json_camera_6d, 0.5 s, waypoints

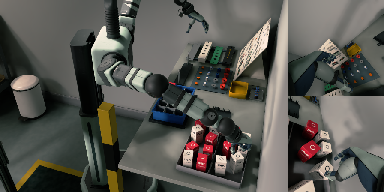R 395 225 1314, 4 80 59, 94 -23 25, 26, tips 13 12 105, 13 65 105, 5 36 62, -8 34 55. L 289 -352 1728, 3 81 58, -99 -3 10, 81, tips 13 10 103, 18 -89 104, 3 -89 105, -11 -90 102. Base. Camera 1076, -3 -81 -58
{"right": {"position": [0.395, 0.225, 1.314], "rotation": [-0.338, -0.548, 0.765, 0.940, -0.229, 0.251], "gripper": 0.026, "thumb": [0.013, 0.012, 0.105], "index": [0.013, 0.065, 0.105], "middle": [0.005, 0.036, 0.062], "ring": [-0.008, 0.034, 0.055]}, "left": {"position": [0.289, -0.352, 1.728], "rotation": [-0.096, 0.584, -0.806, -0.995, -0.030, 0.096], "gripper": 0.081, "thumb": [0.013, 0.010, 0.103], "index": [0.018, -0.089, 0.104], "middle": [0.003, -0.089, 0.105], "ring": [-0.011, -0.090, 0.102]}, "base": [0.000, 0.000, 0.000]}

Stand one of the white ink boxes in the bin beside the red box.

{"right": {"position": [0.393, 0.253, 1.328], "rotation": [-0.338, -0.548, 0.765, 0.941, -0.229, 0.251], "gripper": 0.030, "thumb": [0.012, 0.009, 0.105], "index": [0.013, 0.069, 0.105], "middle": [0.005, 0.036, 0.062], "ring": [-0.008, 0.034, 0.055]}, "left": {"position": [0.289, -0.352, 1.728], "rotation": [-0.096, 0.583, -0.807, -0.995, -0.030, 0.096], "gripper": 0.081, "thumb": [0.013, 0.010, 0.103], "index": [0.018, -0.089, 0.104], "middle": [0.003, -0.089, 0.105], "ring": [-0.011, -0.090, 0.102]}, "base": [0.000, 0.000, 0.000]}
